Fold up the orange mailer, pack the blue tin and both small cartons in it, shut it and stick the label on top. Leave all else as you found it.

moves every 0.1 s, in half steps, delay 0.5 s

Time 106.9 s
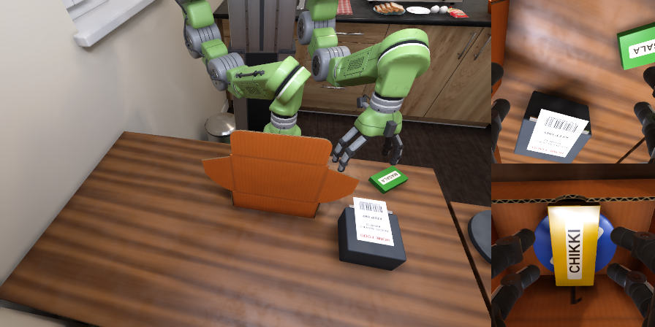C550 R521624353498599489599501485055t519465647i518536647m482536647r482464647e486591421 L577617348502599486599500515120t519568646i518432647m482432647r482568647e565590424

R352484509499452506500t500502500i500497500m500497500r500503500 L513496491503482500500
R360486503500452507500t500506498i500492498m500492498r500508498 L515498490503482500500
R372484495500452507500t500501500i500499500m500499500r500501500 L515498490504482502500
R388482483500452507500t500504499i500495499m500495499r500505499 L516498491504482502500
R402480471502452506500t500497502i500504502m500504502r500497502 L516498491504482502500
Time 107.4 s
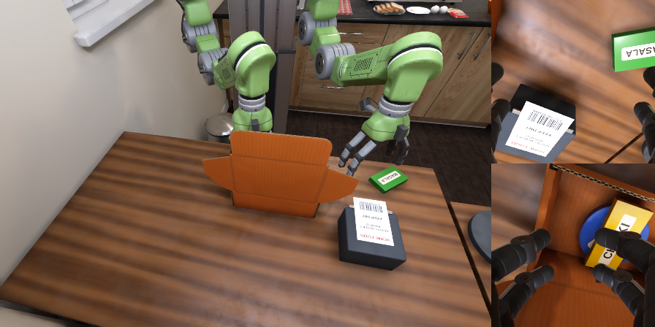C550 R496616355499599487597504523031t519476646i518523646m482523645r482477646e474590427 L580617346502599490596501529120t519568646i518432647m482432647r482568647e567587421

R408478457503452508500 L513498491503484500500
R408476445505452507500 L513498491503484500500
R407476431503452505500i500501500r500498500 L513498494503484500500
R409476420503452505500 L511498495502486503500
R415476411502452506500 L510498493501488502500
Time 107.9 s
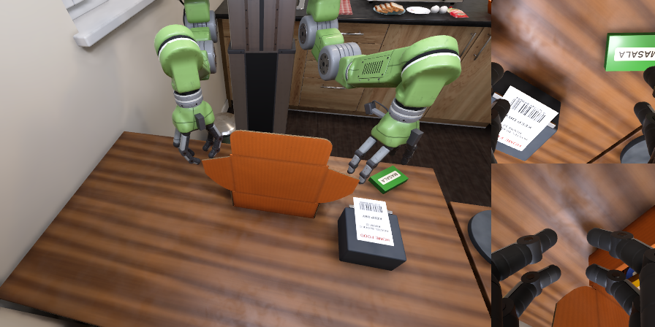C550 R466612352501599488578507562024t519480646i518520645m482519645r482481645e464583429 L584616343502600494590501544120t519568646i518432647m482432647r482568647e569585416

R422474406501452504500 L510498493503488500500
R428476401501452504500 L509498496503488500500
R435476401501454504500 L509498499503488500500
R449478406499456506500e469440407 L508498497501490502500
R461480413498460504500e474444418 L508498497501492502500
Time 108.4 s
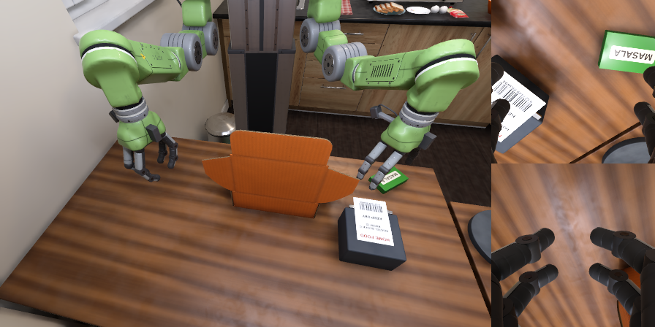C550 R442606334501600493545506589030t519477647i518523646m482523647r482477647e454570410 L587616340501600497583501556120t519568646i518432647m482432647r482568647e571584412

R473484426498466504500e481448431 L506498498501494502500
R483484441497474502500e486446446 L506496498501494502500
R491492467497484502500
hold
hold
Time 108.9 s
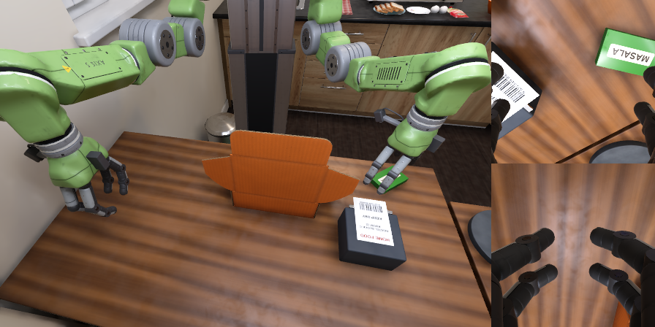C550 R427602309501600496507503600030t519477647i518523646m482523647r482477646e445553386 L589617339500600499577500564120t519568646i518432647m482432647r482568647e572582409

hold
hold
hold
R503500505
R505500507
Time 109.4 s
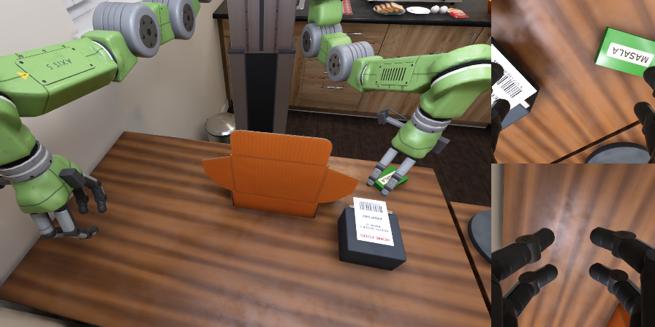C550 R424600301500600496494504600030t519477647i518523646m482523647r482477646e443545379 L590616338499600500575501566120t519568646i518432647m482432647r482568647e572582409

hold
hold
R502498506
hold
B499502500
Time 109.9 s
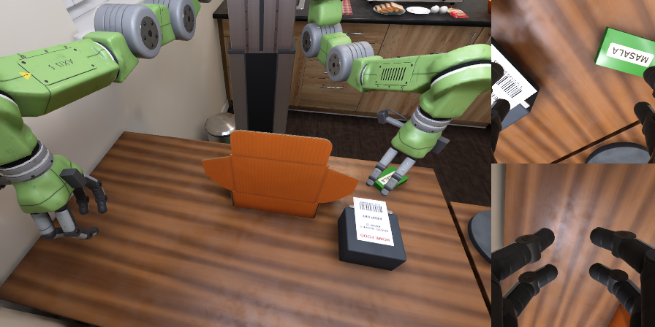C550 R424600301500600496494504600030t519477647i518523646m482523647r482477646e443546379 L590616338499600500575501566120t519568646i518432647m482432647r482568647e572582409

B493511500
B484525500
R509494509 L507498507500500500500 B475537499
B470544499
B470544500
B475538501
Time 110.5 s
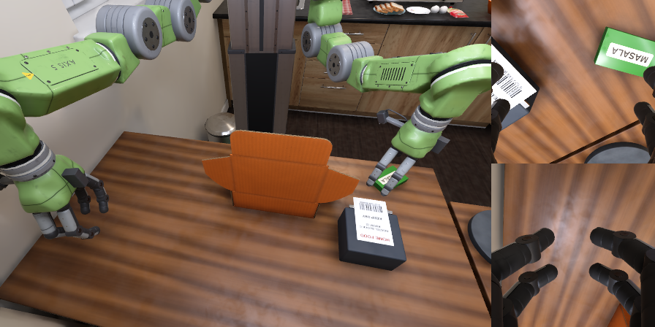C550 R425601301500600496494504600030t519477647i518523646m482523647r482477646e445546380 L590616339500600500575500566120t519568646i518432647m482432647r482568647e574582409

B484525500
R485512496500500497500 B493511498
B493508488
B486516471
B476530452
